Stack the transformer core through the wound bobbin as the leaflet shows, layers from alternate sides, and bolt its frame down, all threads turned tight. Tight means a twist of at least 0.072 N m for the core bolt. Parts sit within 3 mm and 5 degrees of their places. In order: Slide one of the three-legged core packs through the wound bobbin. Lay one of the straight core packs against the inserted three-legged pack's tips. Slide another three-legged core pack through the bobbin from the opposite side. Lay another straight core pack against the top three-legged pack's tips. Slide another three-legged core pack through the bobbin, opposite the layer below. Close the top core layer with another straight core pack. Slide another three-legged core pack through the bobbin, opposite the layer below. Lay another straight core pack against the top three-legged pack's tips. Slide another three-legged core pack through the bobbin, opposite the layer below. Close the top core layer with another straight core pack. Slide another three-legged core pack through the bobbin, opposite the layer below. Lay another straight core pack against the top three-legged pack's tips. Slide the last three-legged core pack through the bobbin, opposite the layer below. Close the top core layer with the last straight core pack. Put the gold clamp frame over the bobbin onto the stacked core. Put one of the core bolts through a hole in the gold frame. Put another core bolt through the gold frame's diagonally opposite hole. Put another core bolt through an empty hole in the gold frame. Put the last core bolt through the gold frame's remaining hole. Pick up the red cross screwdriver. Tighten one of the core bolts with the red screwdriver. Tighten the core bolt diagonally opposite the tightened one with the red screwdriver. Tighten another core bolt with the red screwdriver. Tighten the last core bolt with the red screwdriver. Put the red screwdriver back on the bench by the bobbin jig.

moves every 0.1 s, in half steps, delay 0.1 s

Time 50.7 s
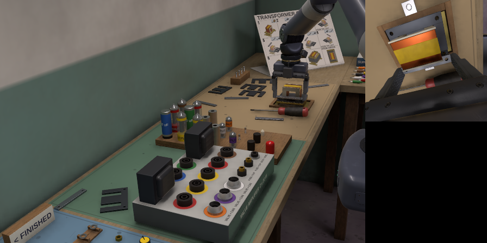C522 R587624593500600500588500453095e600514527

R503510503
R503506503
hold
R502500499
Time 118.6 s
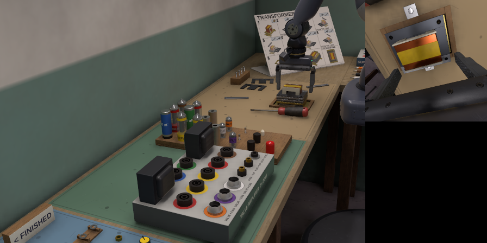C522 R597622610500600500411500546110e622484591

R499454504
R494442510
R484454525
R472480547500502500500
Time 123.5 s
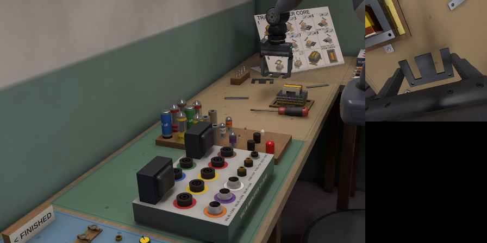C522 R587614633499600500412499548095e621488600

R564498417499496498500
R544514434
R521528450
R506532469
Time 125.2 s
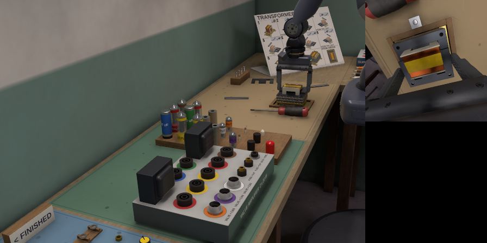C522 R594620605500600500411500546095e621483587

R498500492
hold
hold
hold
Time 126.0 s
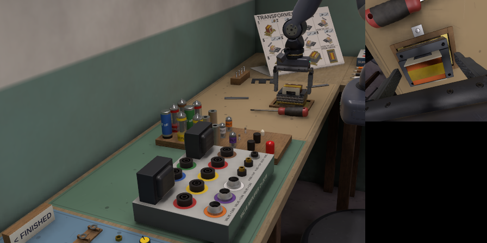C522 R593621602500600500411500546110e620483586

R502494501
R502482499
R502464501501502502500
R505440505500508500500
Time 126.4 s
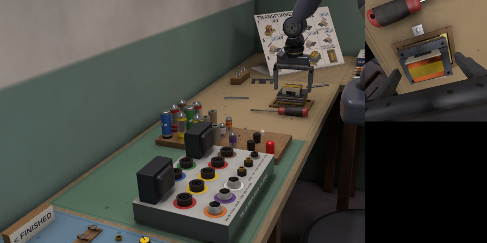C522 R593618602500600500411500546110e622482585

R515432517500524500500
R525440530498544501500
R538462545498564501500
R547490557500582500500
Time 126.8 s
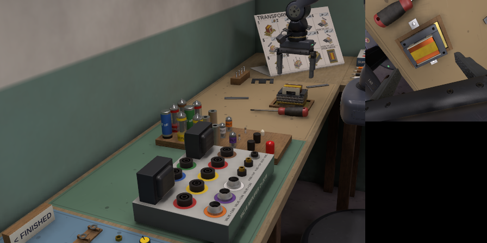C522 R596605607499600500425500566110e635477579

R553512564499594498500
R554524568499596498500
R554530568500596500500
R554532568502596499500
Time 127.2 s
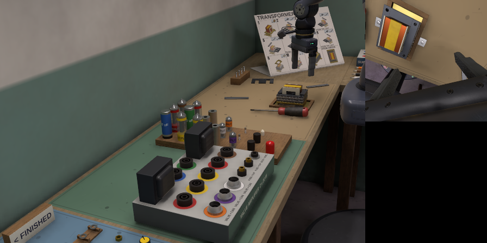C522 R609609623499600500494500600110e638478588

R554530568502596499500
R554530566500596500500
R554532566500596500500
R554532568499596498500
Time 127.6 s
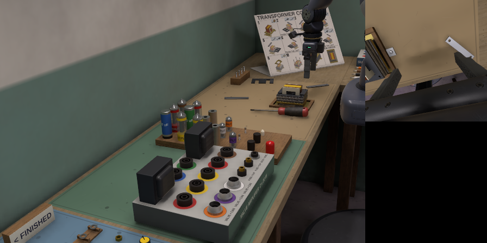C522 R620615637499600500562500578110e639482600

R551528563499592498500
R547526555500584500500
R537520544502566499500
R525512528502542499500
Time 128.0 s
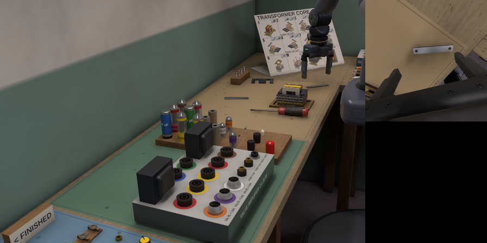C522 R629621648500600499595501532110e641487609

R513506515502522499500
R504502507500510500500
hold
hold
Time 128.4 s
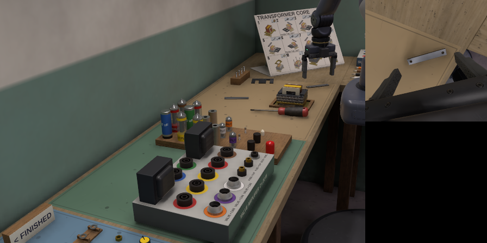C522 R631622652500600500599500517110e643488613

hold
hold
hold
R499500498
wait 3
R501508498
R501518498
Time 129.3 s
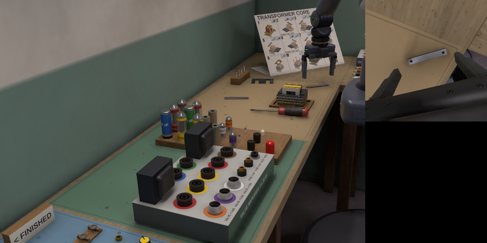C522 R631622651500600500598500517110e643489613

R503532497
R503542497
R502540499
R500528500
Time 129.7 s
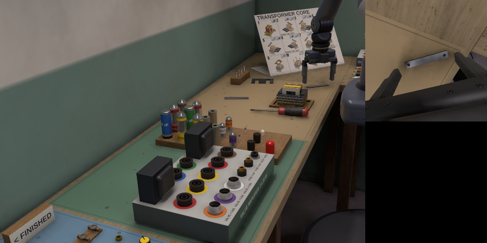C522 R632629651500600500598500517110e641492618

R502516499
R502508499
hold
R499502498500498500476
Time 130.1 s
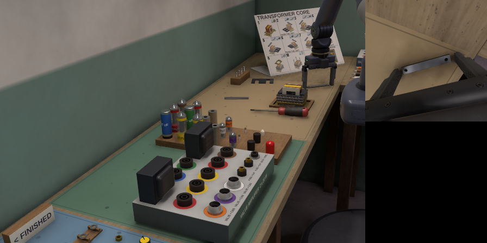C522 R632633651500600500598500517110e641495621

hold
hold
hold
hold
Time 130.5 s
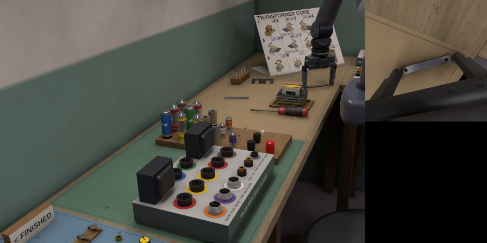C522 R632633651500600500598500518104e641495621

hold
hold
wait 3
R500490500
R499474498
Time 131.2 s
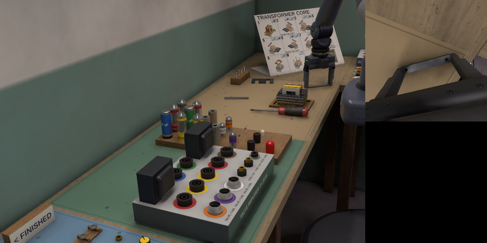C522 R632633651500600500598500518095e640495621

R493450490500504500500
R484434480500506500500
R467436457500512500500
R450448433500520500500
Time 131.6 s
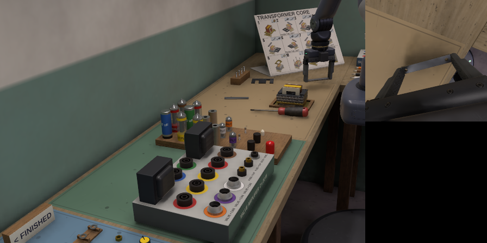C522 R629622648500600500599500515095e641486609

R437464416500526500500
R428472406498530501500
R427476402499530502500
R425478403499530502500
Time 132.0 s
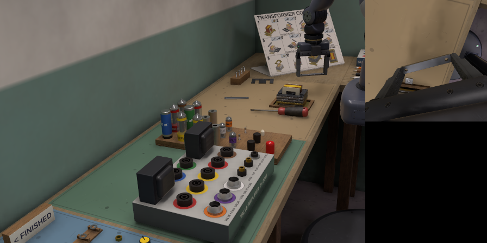C522 R618615632501600500600499497095e637481597

R424478401499530502500
R425476403498530501500
R427476402498530501500
R431480409498530501500
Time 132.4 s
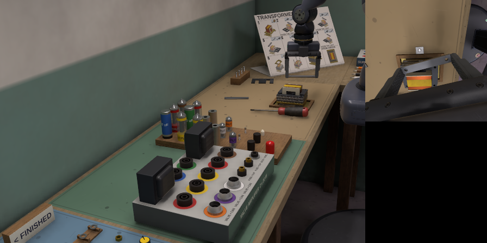C522 R600609608501600501596499472095e634477580

R441494425499526502500
R455510442499520502500
R472536466498512501500
R487554489498508501500
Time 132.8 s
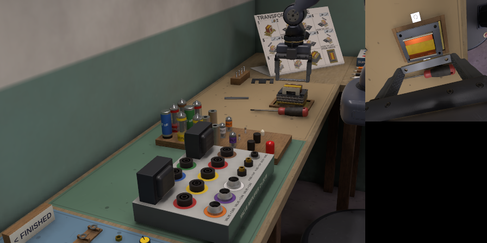C522 R589608594500600501590500457095e630477575

R496548501
R502532506
hold
R502504501
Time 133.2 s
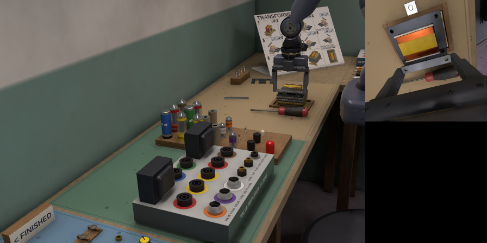C522 R588618593500600500589500454095e620482579

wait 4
R501498502
hold
hold
hold
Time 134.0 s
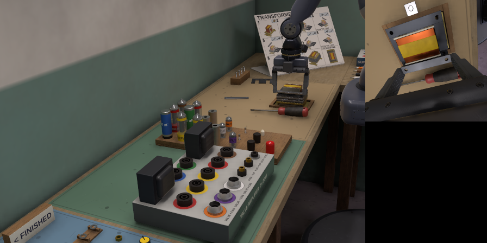C522 R588618593500600500589500454095e620482580

R503506503
R504512507
R504510507
R504506507
hold
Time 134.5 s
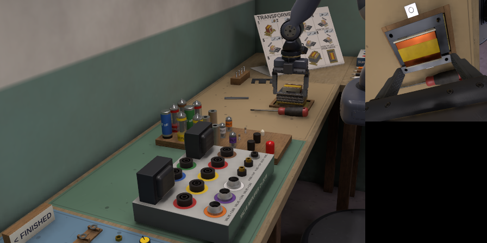C522 R588620594500600500589500454095e618483581

R502500501
hold
hold
R502500499500498500515
hold
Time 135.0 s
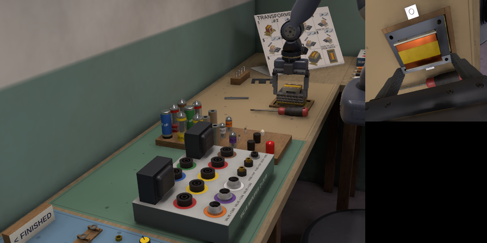C522 R589621595500600500589500454095e618483582

R500498500500500500500
hold
hold
R502488499
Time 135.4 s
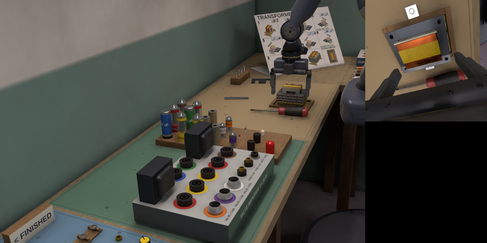C522 R589621594500600500589500454110e618483582

R502472501
R502448508
R501432516
R498432538500496500500
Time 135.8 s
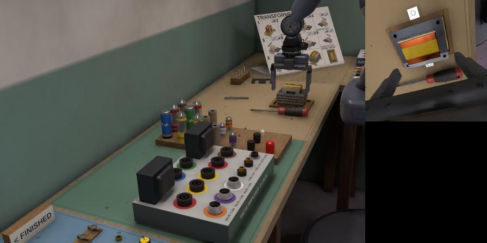C522 R589615595500600500589500454110e624480579

R497448561500494500500
R492478590500494500500
R491504608500492500500
R490522619500490500500
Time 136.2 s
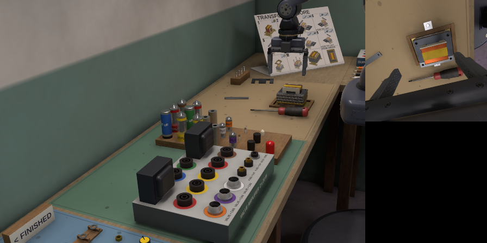C522 R587604608500600500591500458110e631478580

R490528619502490499500
R491532621502490499500
R491532621502490499500
R491532621502490499500
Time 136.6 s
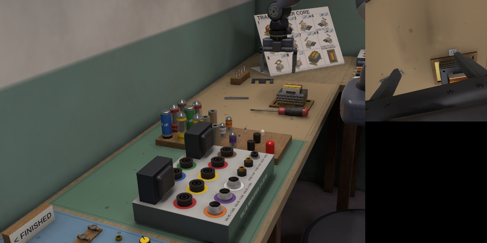C522 R585609633500600499593500464110e624485596

R491532621502490499500
R491532621502490501500
R491530617501490502500
R491526602500492500500
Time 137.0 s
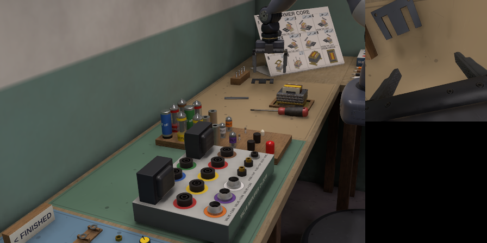C522 R582616660500600500596500471110e619497613

R493522585502494499500
R495514557502494499500
R499508534
R500502515
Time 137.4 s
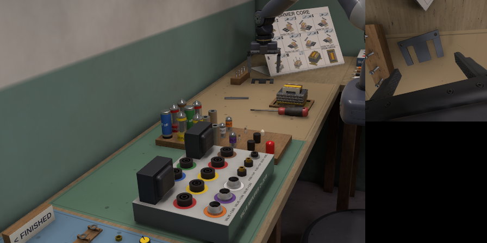C522 R580621678501600499597499477110e617508624

R499500502502500501500
hold
hold
R502498499
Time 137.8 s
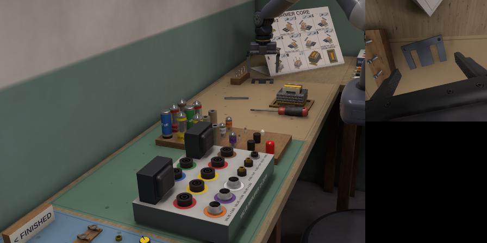C522 R580622680500600500597500477110e616510625

hold
hold
R501498498
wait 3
R500506500
R500518500
R499534498
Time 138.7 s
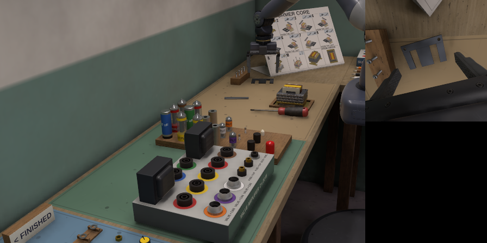C522 R580622680500600500597500477110e616510625

R499544498
R499540498
R501528498
R502514499
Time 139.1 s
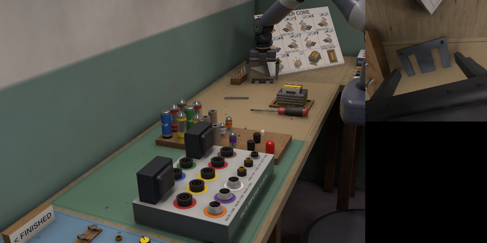C522 R580632680500600500597500477110e614515628

R502508499
hold
hold
hold
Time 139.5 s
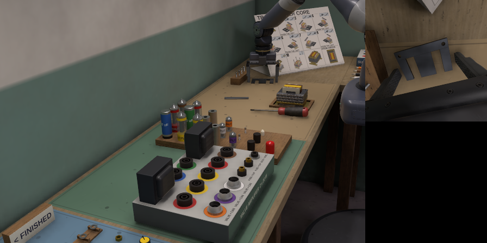C522 R580633680500600500597500477110e614516629

R501500498500502500476
hold
hold
hold
hold
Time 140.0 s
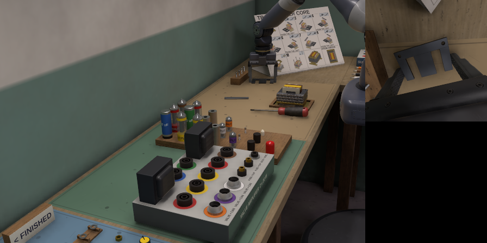C522 R580633680501600500597499476095e614516629

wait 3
R500488500
R501472498501498502500
R501446489501490502500
R502428477500480500500
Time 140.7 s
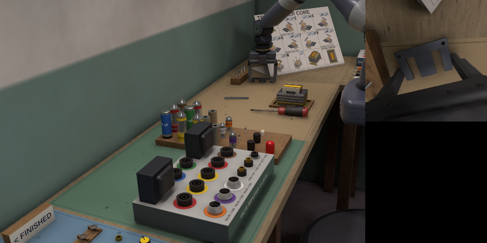C522 R580631680500600500597500477095e615514628

R503430451500458500500
R504446426500436500500
R507464407502418499500
R506476395502406499500
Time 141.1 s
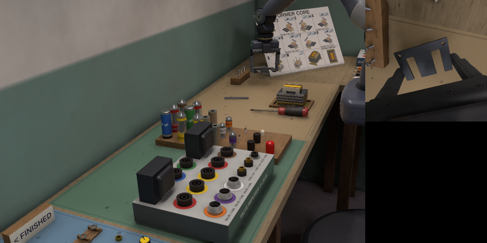C522 R580617668500600500599500515095e618499615

R506480390499402498500
R506482388499400498500
R506482390500400500500
R506482390500400500500
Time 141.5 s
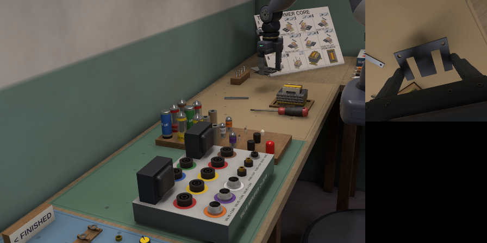C522 R582613644500600501562499578095e621489601

R506482388500400500500
R506482390500402500500
R506482390499402498500
R506482390499400498500
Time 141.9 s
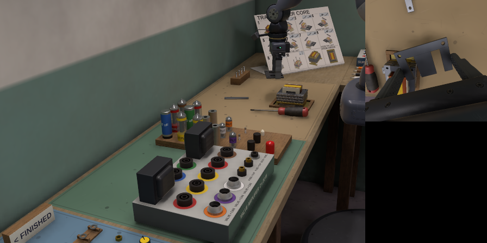C522 R583609620500600501492499600095e625482587

R504482391498400501500
R506484396498406501500
R506500411498418501500
R506520434500436500500
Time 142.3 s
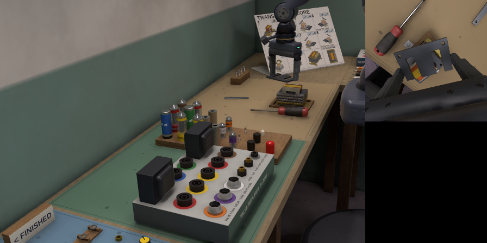C522 R585606597500600501428499569095e629478576

R507542465500456500500
R507558488498476501500
R506552500498490501500
R504534505
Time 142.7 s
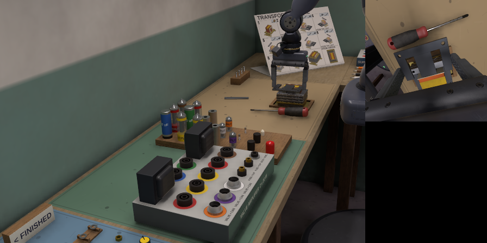C522 R587616590500600500411500546095e620481578

R504514505
hold
hold
hold
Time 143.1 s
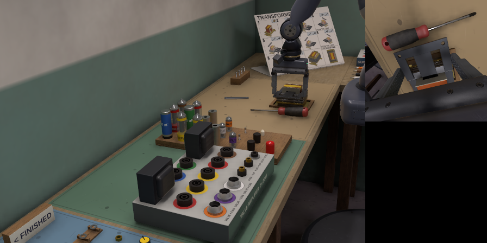C522 R587619591500600500411500546095e619482579

R503498503
R507498509
R508498514
R509498518
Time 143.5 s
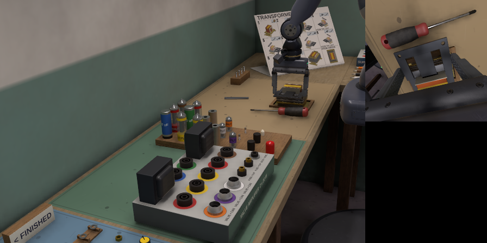C522 R588619592500600500411500546095e619482580

R515498525
R520496534
R521498538
R520498534
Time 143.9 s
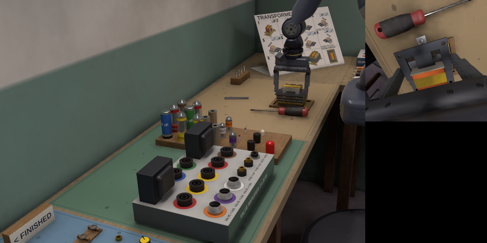C522 R591619598500600500411500546095e620482582

R515498525
R511498516
hold
hold
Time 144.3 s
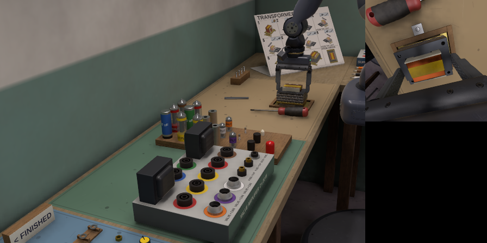C522 R593619603500600500411500546095e622482585

hold
R502500499500500500515
hold
hold
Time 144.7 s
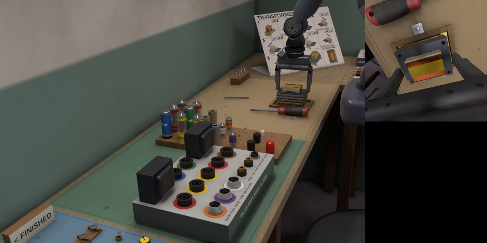C522 R593619603500600500411500546104e622482585

hold
R500492500
R500482500
R499462502
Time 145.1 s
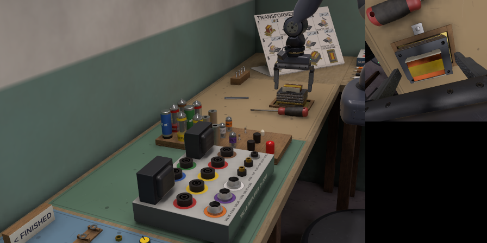C522 R593618603500600500411500546110e622482585

R493440504
R480434512500496500500
R462444521500492500500
R441472535500490500500
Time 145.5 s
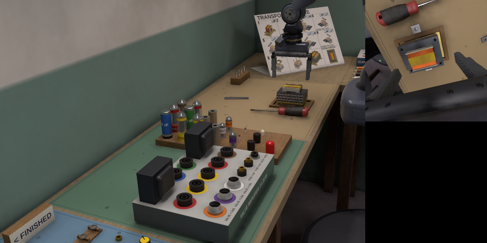C522 R588605605500600500410500543110e631478579

R422504547500486500500
R409530553500484500500
R404542556500484500500
R402546557500484500500
